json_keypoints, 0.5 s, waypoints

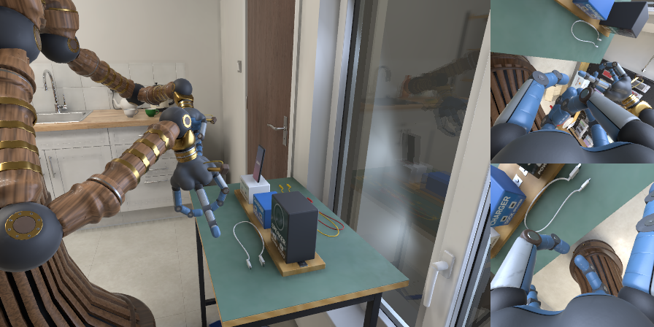R 495 -274 933, 25 -1 -97, -97 0 -25, 21, tips 0 -20 163, 146 0 157, 0 20 162, -146 0 157. L 512 3 1033, 5 -66 -75, 88 -33 34, 0, tips 0 -33 122, 22 0 179, 0 -1 159, -22 0 179. Base. Camera 356 -1076 1369, 29 90 -33, 95 -31 0
{"right": {"points": [465.0, -273.4, 1048.9, 514.4, -274.2, 937.7, 475.2, -274.2, 927.7], "thumb": [0.0, -19.9, 162.9], "index": [146.3, 0.0, 157.3], "middle": [0.0, 20.2, 162.4], "ring": [-146.3, 0.0, 157.2]}, "left": {"points": [506.6, 81.4, 1123.5, 521.0, -0.6, 1036.5, 503.5, 6.1, 1029.6], "thumb": [0.0, -32.6, 122.1], "index": [22.4, 0.0, 178.9], "middle": [0.0, -1.2, 159.5], "ring": [-22.4, 0.0, 178.9]}, "base": [0.0, 0.0, 0.000]}

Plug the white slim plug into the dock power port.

{"right": {"points": [464.9, -273.8, 1048.7, 514.6, -274.7, 937.6, 474.8, -274.7, 927.4], "thumb": [0.0, -20.4, 162.3], "index": [145.8, 0.0, 156.8], "middle": [0.0, 20.4, 162.6], "ring": [-145.8, 0.0, 156.8]}, "left": {"points": [506.6, 80.8, 1123.4, 521.0, -1.2, 1036.4, 503.5, 5.4, 1029.5], "thumb": [0.0, -34.1, 121.6], "index": [22.6, 0.0, 178.6], "middle": [0.0, 9.5, 152.1], "ring": [-22.6, 0.0, 178.6]}, "base": [76.8, -79.6, -0.046]}
